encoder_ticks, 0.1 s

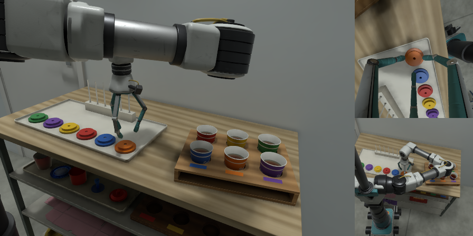R joints 78 68 -86 124 -99 86 115, 368 -242 77, 0 0 -100, -51 86 0, 58, tips 0 -35 199, 31 17 199, -31 17 199. Torso joints 374. Base. Camera -289 -568 478, 88 19 -43, 23 -97 5
2930,2826,1070,3457,917,3025,3354,58,0,-35,199,31,17,199,-31,17,199,374,0,0,2048

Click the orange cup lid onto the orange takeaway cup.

2894,2817,1053,3447,872,2989,3337,58,0,-35,200,31,18,199,-31,18,199,374,0,0,2048
